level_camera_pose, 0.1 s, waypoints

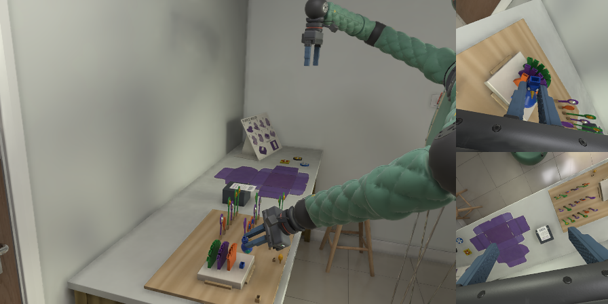R 342 24 1498, 0 100 0, -49 0 -87, 110. L 79 526 944, -74 59 32, -12 -58 80, 19. Camera 688, 1 26 96, 100 -3 0
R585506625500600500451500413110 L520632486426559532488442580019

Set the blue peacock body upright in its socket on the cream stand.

L519632489425558532502454589000
